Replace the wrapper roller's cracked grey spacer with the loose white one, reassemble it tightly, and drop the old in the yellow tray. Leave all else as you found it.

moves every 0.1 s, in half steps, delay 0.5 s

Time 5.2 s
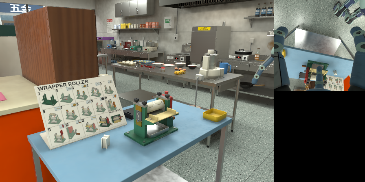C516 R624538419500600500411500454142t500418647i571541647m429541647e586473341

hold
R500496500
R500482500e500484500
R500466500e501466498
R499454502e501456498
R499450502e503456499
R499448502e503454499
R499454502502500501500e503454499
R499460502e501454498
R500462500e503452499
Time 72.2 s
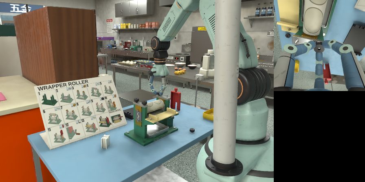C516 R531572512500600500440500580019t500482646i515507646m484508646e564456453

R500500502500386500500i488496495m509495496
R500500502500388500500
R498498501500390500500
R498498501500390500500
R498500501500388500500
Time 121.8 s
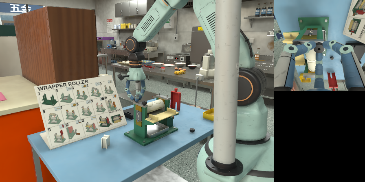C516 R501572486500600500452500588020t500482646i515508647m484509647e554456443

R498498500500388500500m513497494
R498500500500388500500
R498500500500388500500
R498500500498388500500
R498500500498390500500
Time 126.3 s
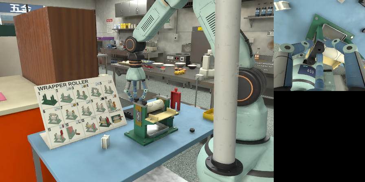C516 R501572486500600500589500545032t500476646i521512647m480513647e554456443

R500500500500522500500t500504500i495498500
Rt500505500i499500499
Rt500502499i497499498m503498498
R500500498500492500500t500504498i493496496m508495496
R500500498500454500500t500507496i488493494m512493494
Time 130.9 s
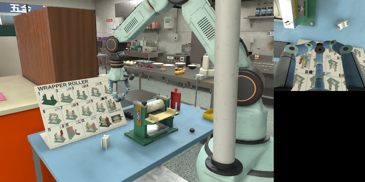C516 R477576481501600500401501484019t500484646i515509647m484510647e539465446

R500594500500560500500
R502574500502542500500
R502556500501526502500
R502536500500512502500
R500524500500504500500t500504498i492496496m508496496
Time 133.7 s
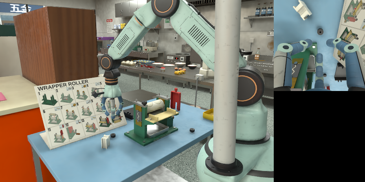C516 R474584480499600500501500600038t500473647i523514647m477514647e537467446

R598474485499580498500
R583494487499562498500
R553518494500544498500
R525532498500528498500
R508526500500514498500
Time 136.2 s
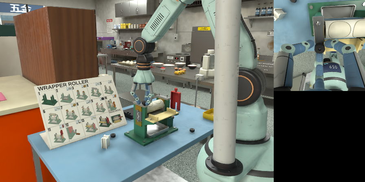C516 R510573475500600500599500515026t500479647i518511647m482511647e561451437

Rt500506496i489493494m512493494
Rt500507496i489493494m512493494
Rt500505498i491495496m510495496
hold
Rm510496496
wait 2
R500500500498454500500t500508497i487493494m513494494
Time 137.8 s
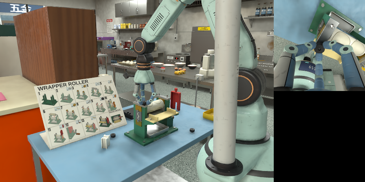C516 R510573475500600500563500577019t500483646i514509647m483508647e561451437

R498498501500394500500
R498500501500392500500
R498500501500390500500
R498500501500392500500i482488489m522493489
R498498501500392500500
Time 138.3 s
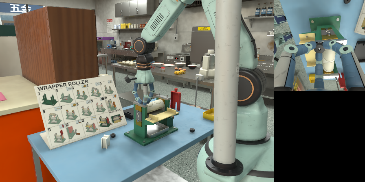C516 R510573475501600500468501595019t500483646i514509646m484508647e561451437

R498500501500392500500
R498500501498392500500
R498500500498392500500
R498500500500392500500i480490489m519492490
R498500500500394500500
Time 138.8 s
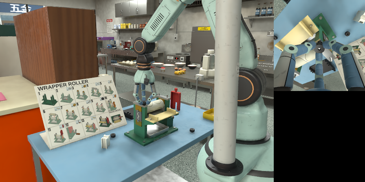C516 R511573475500600501403500523019t500483646i515508646m484508646e561451437

R498500500500390500500
R498500500500394500500
R498500500500392500500
R498500500500392500500
R498500500500392500500t500511495i484493492m514494493
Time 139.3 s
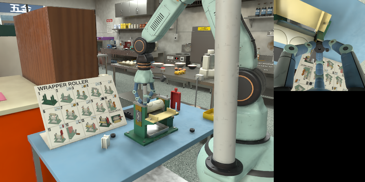C516 R510573475500600500437500423019t500483646i516507647m485509646e561451437

R500500500500392500500t500504499i494497498m505498498
R500500500500400500500t500499500i501500500m499500500
R500500500500436500500t500496500i503501500m498501500
R500500500500478500500t500495500i504502500m496502500
Rt500494500i505503499m496503499
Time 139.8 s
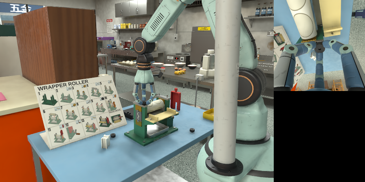C516 R510573475500600500523500403019t500483646i516508647m485509646e561451437

Rt500497500i503502499
R500500500500508500500i501502500m498501500
R500500500500546500500
R500500500500588500500
R500500500500608500500i499500500
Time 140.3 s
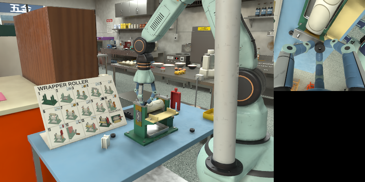C516 R510572475500600500565500424030t500477646i521511647m481511646e561451437

R500500500500612500500
R500500500500612500500
R500500500500612500500
R500500500500610500500
R500500500500610500500
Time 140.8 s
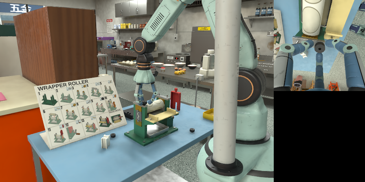C516 R510572475500600500516500401032t500476646i521512647m479512647e561451437

R500500500500612500500
R500500500500612500500
R500500500500610500500
R500500500500610500500
R498500500500612500500
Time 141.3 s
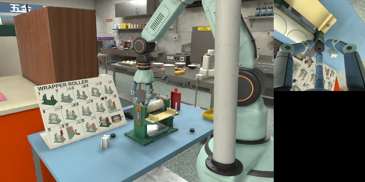C516 R510572475500600500423500437032t500476646i521512647m479512647e561451437

R498500500500610500500
R500500500500610500500
R501500502500610500500
R500500502500612500500
R500500500502612500500
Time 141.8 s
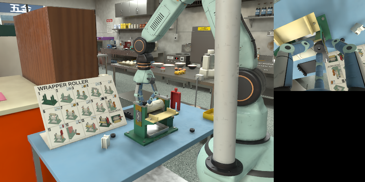C516 R510572475500600500406500535032t500476646i521512647m479512647e561451437

R500500498502612500500
R500500500500612500500
R500500500500610500500
R500500500500610500500
R500500500500610500500
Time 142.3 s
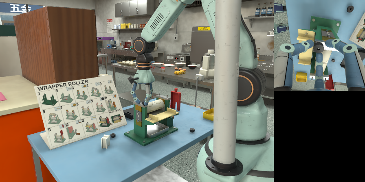C516 R510572475500600500483500598032t500476646i521512647m479512647e561451437

R500500500500612500500
R500500500502612500500
R500500500502610500500t500504500i495497500m504498500
R500500500500610500500
R500500500500602500500t500504500i495497500m504498500
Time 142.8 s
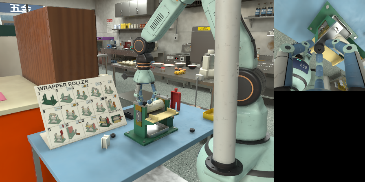C516 R510572475500600499583500555032t500476646i521512647m479512647e561451437

R500500500500564500500t500504500i495497499m504497500
R500500500500522500500t500504500i499499499m504497500
Rt500504500m500500499
Rt500501499i495498498m504498498
R500500500500492500500t500504498i490495496m508495496
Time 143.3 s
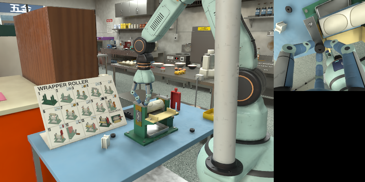C516 R510572475500600500594500467024t500480646i517510647m482510647e561451437

R500500498500454500500t500505497i489495496m509494496
R500500500500412500500
R500500500500390500500m510496496
R500500500500388500500t500507497i490494495m511496495
R500500500500390500500i489493494m513496494
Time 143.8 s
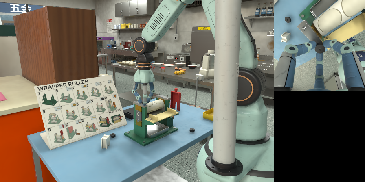C516 R510573475500600500592500460021t500482646i516509647m484510647e561451437

R500500500500388500500t500508496
R500498500500390500500
R500498500498390500500
R500500502498388500500
R500500502500390500500
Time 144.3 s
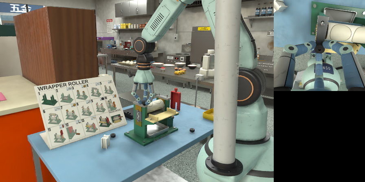C516 R510573475500600500580500560019t500483646i515508647m483508646e561451437

R500498502500390500500
R500498502500386500500
R500498502500386500500
R500498502500388500500
R498500501500388500500
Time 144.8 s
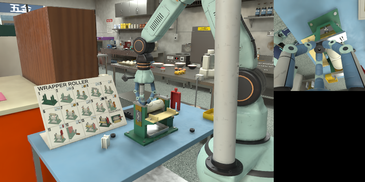C516 R510573475500600500500500600019t500482646i515507646m484509646e561451437

R498498501500390500500
R498498501500388500500i489496495m512496495
R498500501500390500500
R498498501500390500500
R498498501500388500500
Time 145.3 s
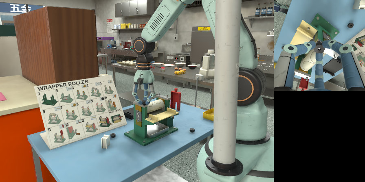C516 R510573475500600500413500550019t500482646i515507646m484508646e561451437

R498500501500390500500
R498498501500386500500
R498498501500386500500
R496500501500390500500
R496500499500388500500
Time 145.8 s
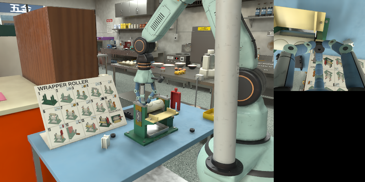C516 R511572475500600500413500451019t500482646i516507647m484508646e561451437

R498498500500390500500t500506497i490496496m508496496
R498498500500388500500t500502499i497499499m503499499
R498500500500396500500t500499500i501500500m499500500
R498500500500436500500t500497500i503501500m497502500
R500500500500474500500t500495500i503502500m496502500
